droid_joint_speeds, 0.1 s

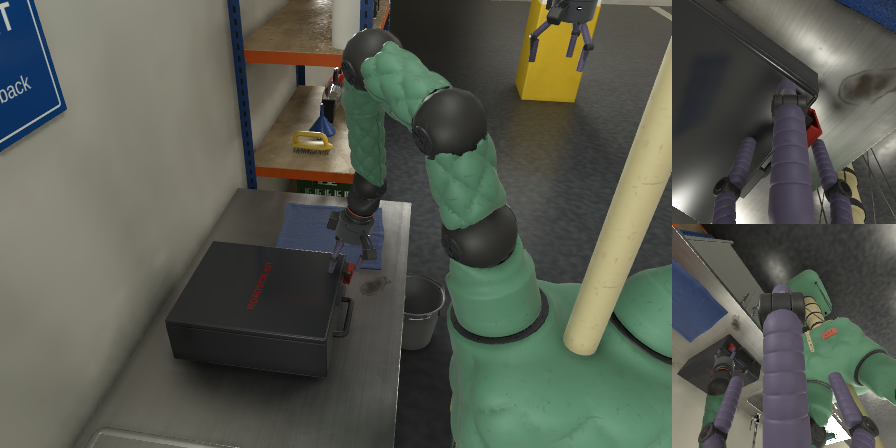R joints -33 25 6 68 -17 92 34, 494 2 598, 0 0 -100, 0 -100 0, 102. L joints 37 2 50 101 -82 27 98, 326 443 130, 0 25 -97, 86 -49 -12, 68. Torso joints 459. Camera -661 302 927, 82 13 -56, 16 -99 0

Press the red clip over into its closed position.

[0.00, 0.01, 0.00, -0.01, 0.00, 0.00, 0.00, 0.00, 0.00, 0.01, -0.01, 0.00, 0.01, 0.00, -0.01, 0.57, 0.000]
